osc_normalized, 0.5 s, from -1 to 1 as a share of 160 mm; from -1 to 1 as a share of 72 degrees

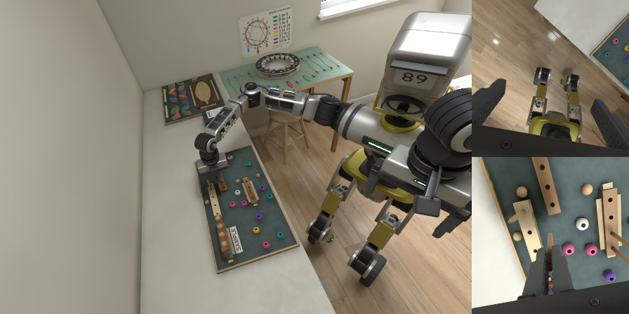R 457 -436 143, 0 -1 -100, -89 45 0, 7. L 382 130 466, 0 0 -100, 0 -100 0, 110. Base. Camera 719 132 891, -38 -58 -72, -73 66 -15

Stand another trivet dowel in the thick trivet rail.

[-0.559, 0.307, -0.063, 0.000, 0.000, 0.000, 1.00, 0.000, 0.000, 0.000, 0.000, 0.000, 0.000, -1.00, 0.000, 0.000, 0.000]
